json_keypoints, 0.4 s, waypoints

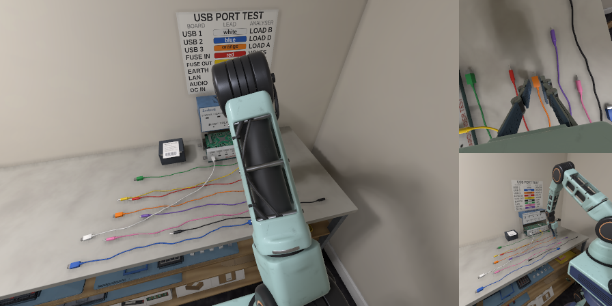R 510 -175 884, 0 -31 -95, -100 0 0, 25. Base. Camera 1 115 1555, 72 -18 -67, -24 -97 0
{"arm": {"points": [510.7, -137.6, 997.6, 532.8, -175.1, 883.6, 487.9, -175.0, 883.7]}, "base": [0.0, 0.0, 0.000]}

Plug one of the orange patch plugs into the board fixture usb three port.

{"arm": {"points": [510.2, -137.6, 984.4, 532.5, -175.1, 870.4, 487.7, -175.2, 870.5]}}
